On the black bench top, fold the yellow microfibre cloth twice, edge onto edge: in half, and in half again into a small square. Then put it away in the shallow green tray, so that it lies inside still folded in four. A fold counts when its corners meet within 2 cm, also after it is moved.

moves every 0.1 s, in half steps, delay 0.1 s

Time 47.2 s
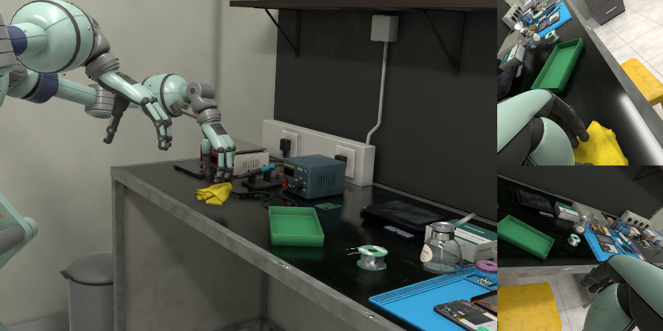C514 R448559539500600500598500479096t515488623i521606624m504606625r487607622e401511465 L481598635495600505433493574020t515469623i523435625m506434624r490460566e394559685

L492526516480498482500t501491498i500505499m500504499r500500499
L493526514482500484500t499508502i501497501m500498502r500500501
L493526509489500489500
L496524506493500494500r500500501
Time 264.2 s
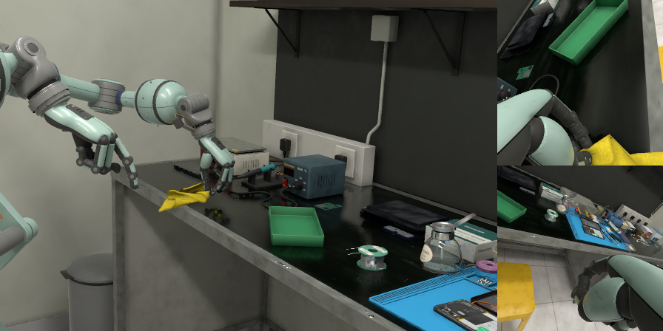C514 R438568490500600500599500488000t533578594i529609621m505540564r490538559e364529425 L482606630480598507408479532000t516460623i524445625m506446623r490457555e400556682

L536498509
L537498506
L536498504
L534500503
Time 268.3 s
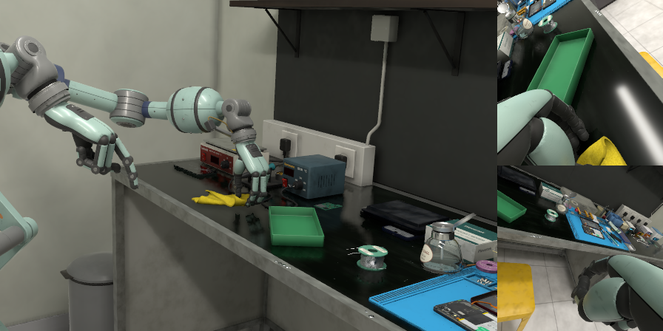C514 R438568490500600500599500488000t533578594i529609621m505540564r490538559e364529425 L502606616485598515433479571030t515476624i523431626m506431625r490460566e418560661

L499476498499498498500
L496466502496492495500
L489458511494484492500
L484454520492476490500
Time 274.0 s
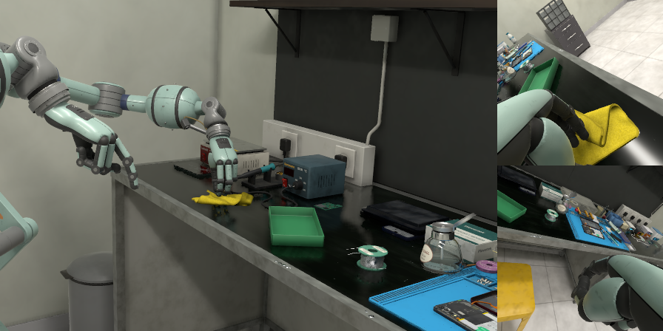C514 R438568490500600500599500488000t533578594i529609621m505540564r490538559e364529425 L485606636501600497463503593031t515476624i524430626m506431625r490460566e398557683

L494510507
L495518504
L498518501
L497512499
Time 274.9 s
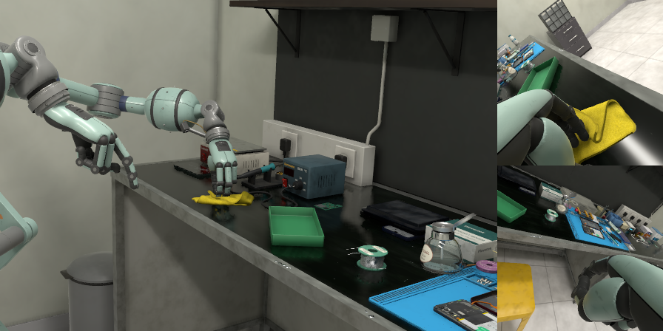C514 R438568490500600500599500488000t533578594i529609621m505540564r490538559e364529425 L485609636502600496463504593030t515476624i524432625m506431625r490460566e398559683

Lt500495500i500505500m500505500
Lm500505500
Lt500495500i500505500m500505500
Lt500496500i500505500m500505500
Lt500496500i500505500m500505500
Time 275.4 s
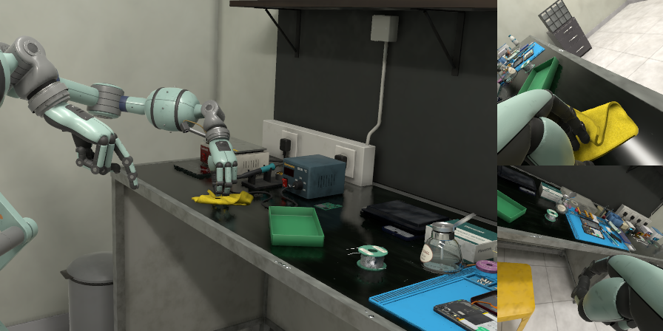C514 R438568490500600500599500488000t533578594i529609621m505540564r490538559e364529425 L485609636502600496463504593018t515470624i524437625m506437625r490460566e398559683

Lt500496500i500505500m500505500
Lt500496500i500505500m500505500
Lt500496500i500505500m500505500
Lt500495500i500505500m500506500
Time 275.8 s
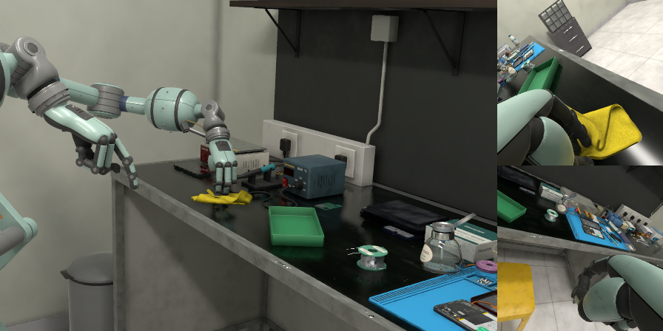C514 R438568490500600500599500488000t533578594i529609621m505540564r490538559e364529425 L485609636502600496463504593007t515465624i524443625m506443626r490460566e398559683

Lt500495500i500505500m500506500
Lt500495500i500505500m500506500
Lt500494499i500505499m500506499
Lt500493500i500506499
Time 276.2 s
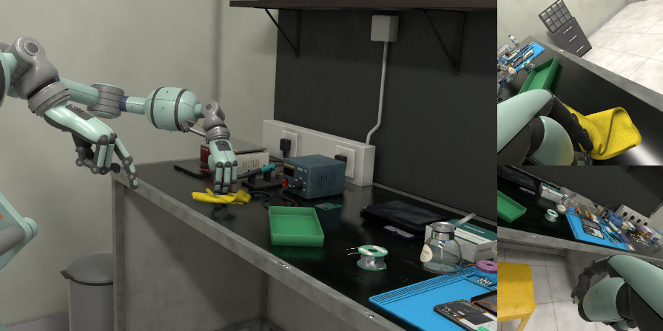C514 R438568489500600500599500488000t533578594i529609621m505540564r490538559e364529425 L485609636502600496463504593000t515462625i524448626m507449627r490460566e398559683

Lt500494498i499502499
L494506502t500488496i498504499m499506497r500499498
Lt501482493i497507497m498509495r500500497
Lt502481493i498508497m498510495r500500497
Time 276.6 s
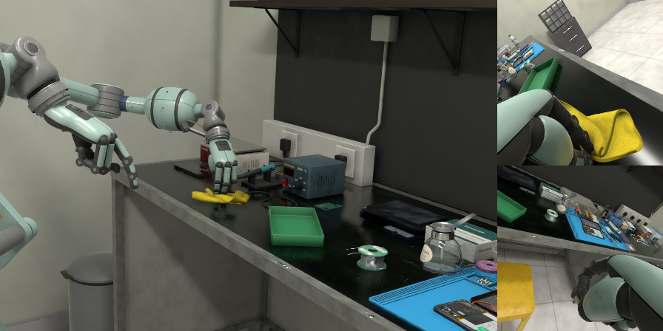C514 R438568490500600500599500488000t533578594i529609621m505540564r490538559e364529425 L485609636502600496463504593000t515461625i524450626m507450626r490460565e398559683

Li498508497r500500497
Lr500500497
Lr500500497
Lr500500497
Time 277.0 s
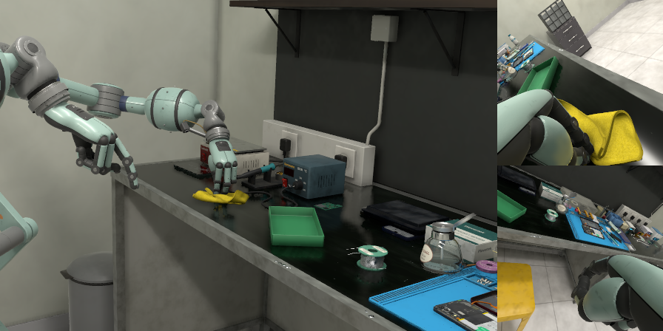C514 R438568490500600500599500488000t533578594i529609621m505540564r490538559e364529425 L485609637502600496463504593000t515456624i524452625m505453625r490460561e398559683

Lr500499497
L496498500r500499497
L496490500
L496478500r500499498
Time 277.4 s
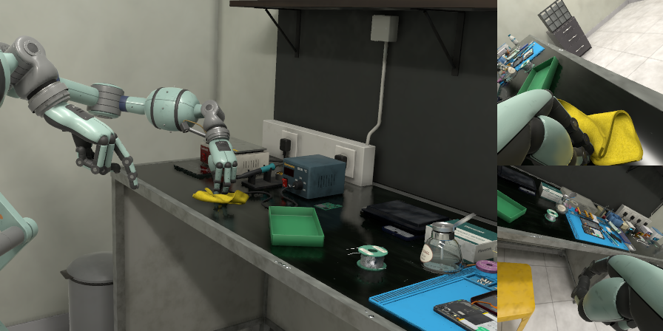C514 R438568490500600500599500488000t533578594i529609621m505540564r490538559e364529425 L485609637501600497463504593000t515456624i524452625m505454625r490459557e398558683

L497464499
L497454499r500499499
L498452501500498500500r500499500
L497450499503496501500
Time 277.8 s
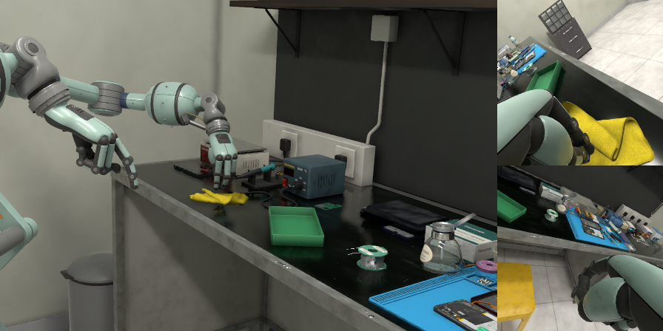C514 R438568490500600500599500488000t533578594i529609621m505540564r490538559e364529425 L485602636501600497463504593000t515456624i524452625m505454625r490458556e398556683

L496444495503494501500
L495440493505490502500t501497499i499501499m501498499r500501502
L494434492505486502500r500501504
L494434490506484504500t500496499m501499499
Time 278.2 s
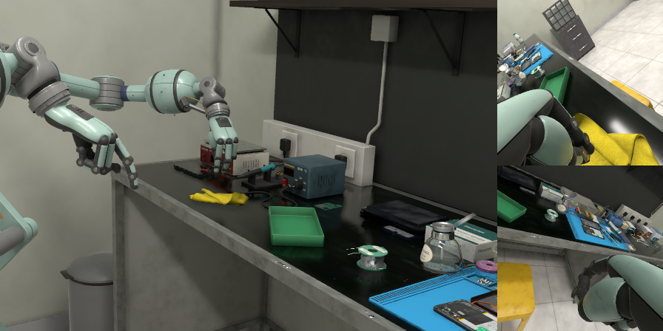C514 R438568490500600500599500488000t533578594i529609621m505540564r490538559e364529425 L485590635500600500458500591000t515456624i524450625m505452625r490458557e399552684

L492432490506482504500t500498499i499502499
L494432490508482503500m500501500e526478485
L494434492508484503500t501499499i500502499m499500500e531480481
L492440492506482504500
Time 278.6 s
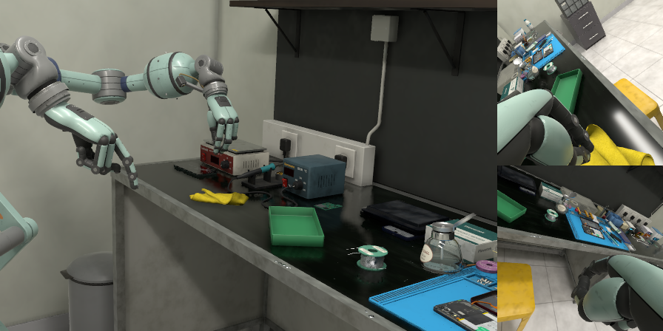C514 R438568490500600500599500488000t533578594i529609621m505540564r490538559e364529425 L484576633497600504446495584000t515456623i524449625m506450625r490458560e401546684

L490450491506478504500
L486466493504472505500
L481480495504470505500i499501500
L478492498504466505500
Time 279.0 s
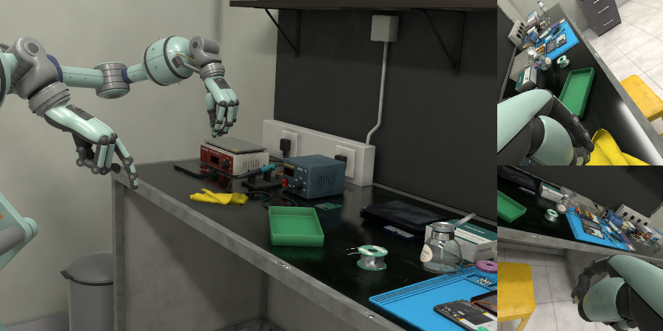C514 R438568490500600500599500488000t533578594i529609621m505540564r490538559e364529425 L482567631492599507433490573000t516456623i525449625m505450625r490458560e401543684

L478498498504464505500
L478500498504464505500
L478498498504462505500
L480498498502462506500t500499499
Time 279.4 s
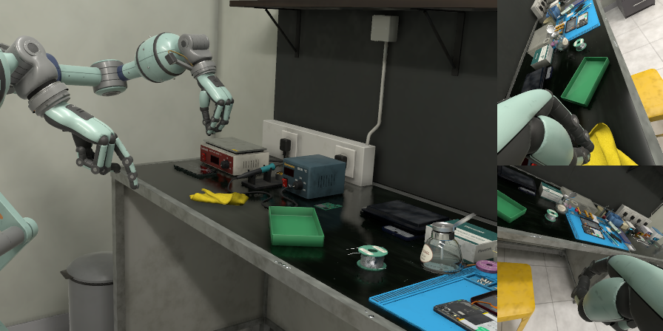C514 R438568490500600500599500488000t533578594i529609621m505540564r490538559e364529425 L477567631487599508417485553000t516456623i524449626m505450625r490458560e399542686

L478498498502464506500
L478498498503466503500
L480498498503468503500
L484500498502476504500
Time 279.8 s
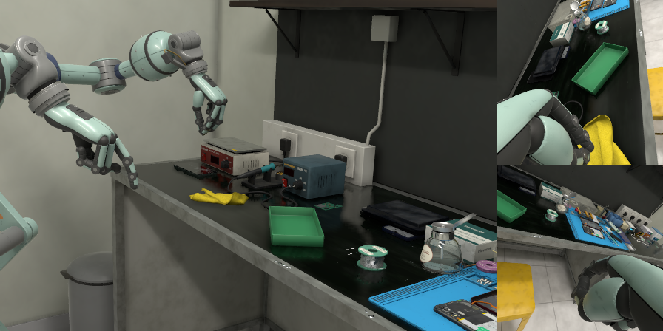C514 R438568490500600500599500488000t533578594i529609621m505540564r490538559e364529425 L473567630482598505406481530000t515456623i524449626m505450625r490458560e398541687

L489500500502484504500
L494500500501492502500
hold
hold
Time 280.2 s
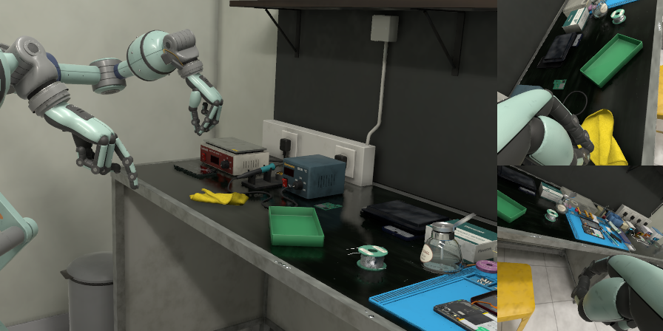C514 R438568490500600500599500488000t533578594i529609621m505540564r490538559e364529425 L471567630479598504404479520000t515456623i524449626m505450625r490458560e398542686

L500502504499506498500t501499500m500499500
L503510507499512498500t500503500i500497500m500496500r500501502
L506520510497520497500t500511501i502490501m500488501r500501504
L508528514494528496500t500516501i500488500m500485501r500501505
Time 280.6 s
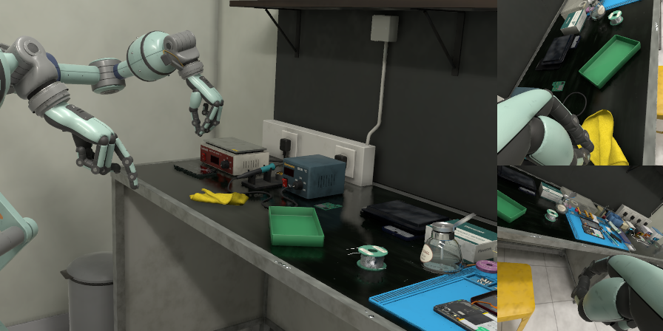C514 R438568490500600500599500488000t533578594i529609621m505540564r490538559e364529425 L472568631481598505405480526000t515458623i524447626m505448625r490459561e397542687

L511532517493534494500i500488500m500488501r500501504
L512534519495536493500m501494500
L514536518495538493500i500497500r500500501
L513534516493538494500
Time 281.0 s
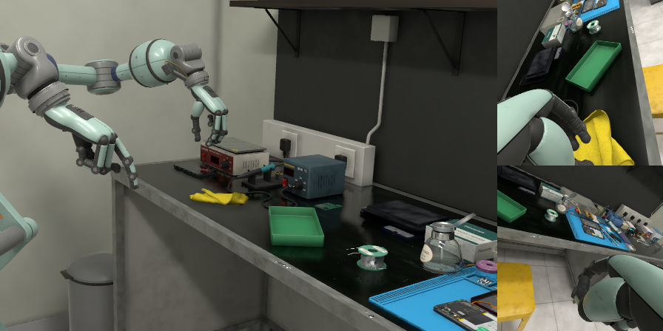C514 R438568490500600500599500488000t533578594i529609621m505540564r490538559e364529425 L475576634486599506414485549023t515472624i525434626m506434626r490460566e394543689

L512534519493538494500t500500501m500501500
L512534519494536492500i499501500
L512536519494536492500t500499501m500501500
L511536517493538494500
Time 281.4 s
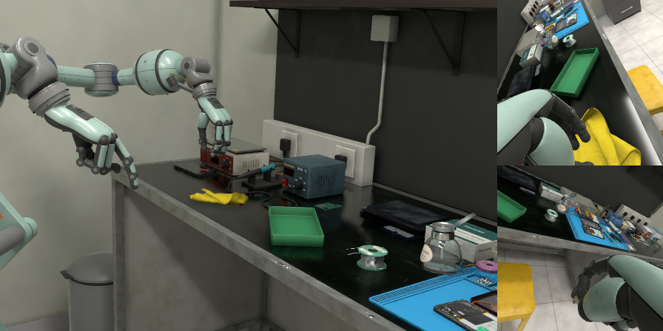C514 R438568490500600500599500488000t533578594i529609621m505540564r490538559e364529425 L479583638492600505430491571023t515472625i524434626m506435626r490460566e393546689

L513536516493538494500
L514536518495538493500
L511532517495536493500
L509528516495532493500e536526468
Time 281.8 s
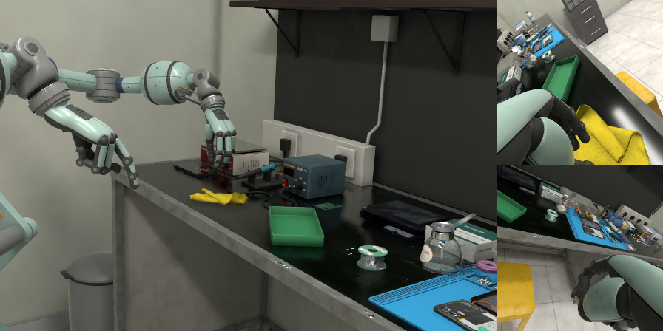C514 R438568490500600500599500488000t533578594i529609621m505540564r490538559e364529425 L483591641497600502452497588022t516472625i524435626m506435625r490460566e396550686

L507522512496526495500e539516469
L504514509498516496500e532518472
L500506504499508498500e527516476
hold
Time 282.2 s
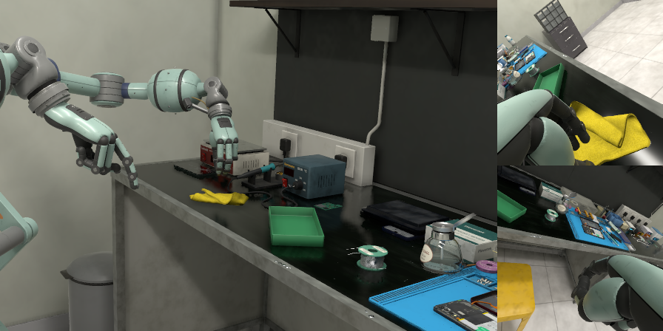C514 R438568490500600500599500488000t533578594i529609621m505540564r490538559e364529425 L485595643500600500466500594022t516472625i524435626m506435625r490460566e399552684

hold
hold
L498504494500504500500
L499510487500508500500
L500520478497514499500
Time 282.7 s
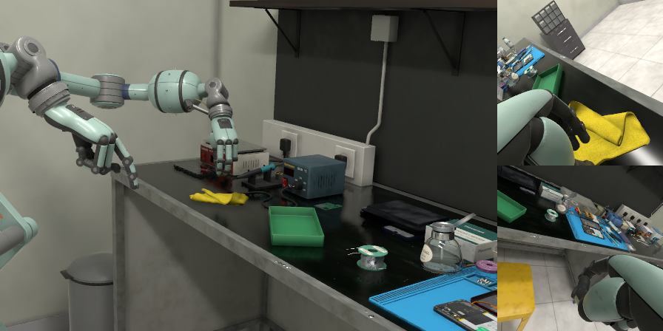C514 R438568490500600500599500488000t533578594i529609621m505540564r490538559e364529425 L485596643500600500469500595022t516472625i524435626m506435625r490460566e400553683

L500526474495518498500
L501532476495516498500
L499530483497512499500
L496528491
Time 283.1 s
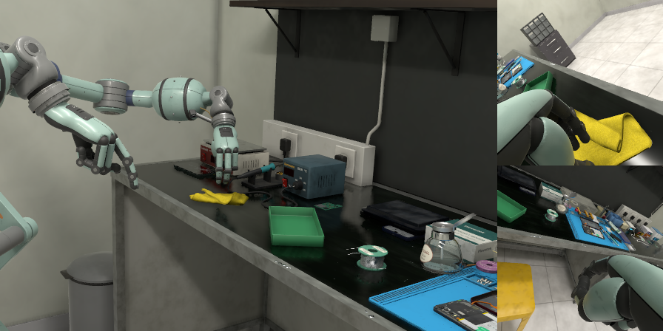C514 R438568490500600500599500488000t533578594i529609621m505540564r490538559e364529425 L486602638501600497480503598022t516472625i524435626m506435625r490460566e403557679

L497526497500502500500
L496526500
L496522500
L496516502
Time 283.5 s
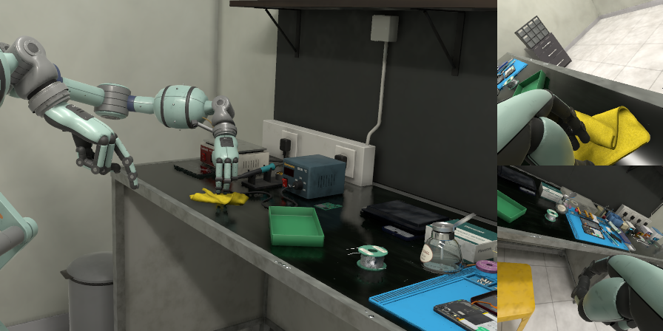C514 R438568490500600500599500488000t533578594i529609621m505540564r490538559e364529425 L486608637500600497482503598022t516472625i524435626m506435625r490460566e403559678

L498510501
hold
L496504502
hold
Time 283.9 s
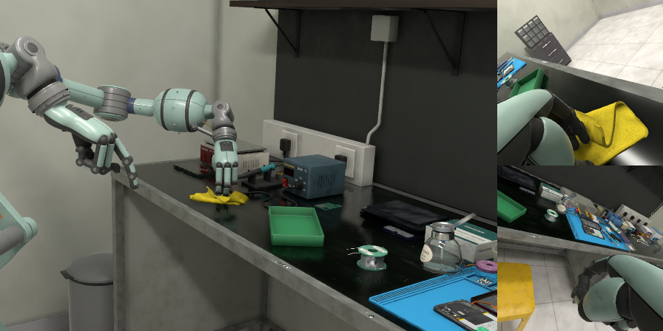C514 R438568490500600500599500488000t533578594i529609621m505540564r490538559e364529425 L486609637500600496482504598021t516472625i524436626m506435625r490460566e404559678

Lt499500500
Lt499499499i500499500
Lt499496500i500503500m500503500
Lt500494500i500505500m500505500
Li500505500m500505500
Lt500494500i500506500m500505500
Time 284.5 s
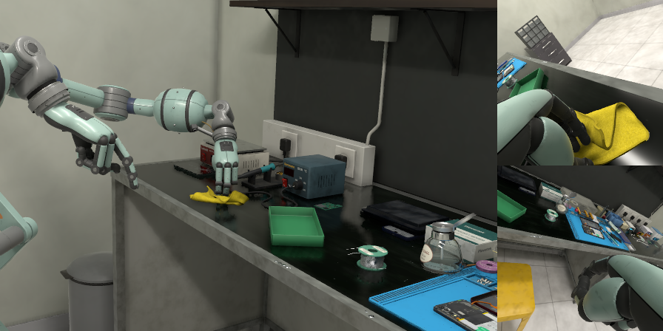C514 R438568489500600500599500488000t533578594i529609621m505540564r490538559e364529425 L486609637500600496482504598012t515466625i524440626m506439625r490460566e404559678

Lt500495500i500505500m500505500
Lt500495500i500506500m500505500
Lt500494500i500506500m500506500
Lt500493499i500507499m500506499
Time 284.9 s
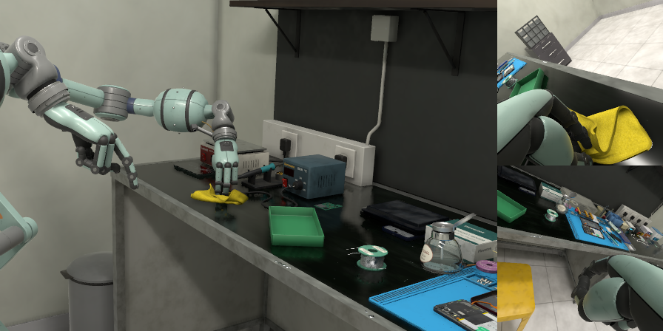C514 R438568490500600500599500488000t533578594i529609621m505540564r490538559e364529425 L486609637501600496482504598002t514462625i524445626m506445626r490460566e404559678

Lt501491499i500507498m500506499
Lt501495499i500507498m500507499
Lt501494498i499503499m500503498
Lt502487496i498505499m499506497r500500499
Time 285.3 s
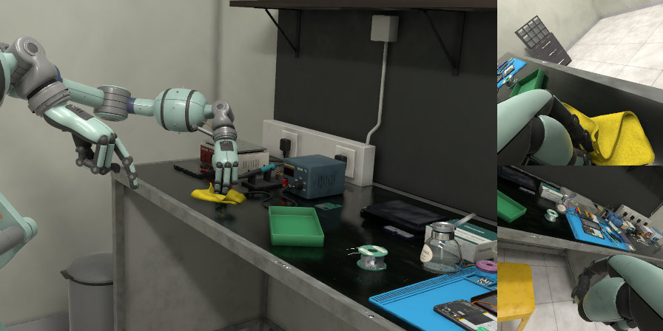C514 R438568489500600500599500488000t533578594i529609621m505540564r490538559e364529425 L486609637501600496482504598000t514463626i525450625m507447627r490460566e404559678

Lt502481494i497507498m499508496r500500497
Lt503479493i497508497m499509496
Lr500500497
Lm499510495r500500497
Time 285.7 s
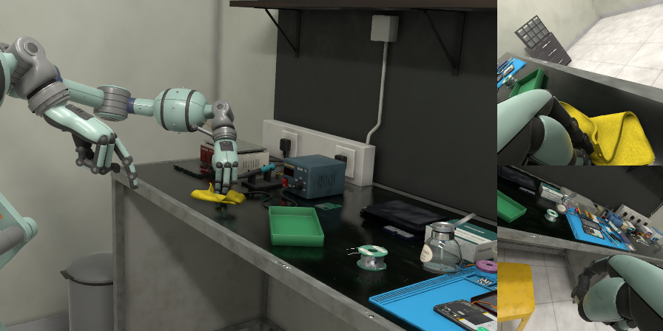C514 R438568490500600500599500488000t533578594i529609621m505540564r490538559e364529425 L486609637501600497482503598000t514462626i524451625m507447626r490460563e404559678

Lt503479493i498507497
Lr500500497
hold
L496498502r500499497
L496492502
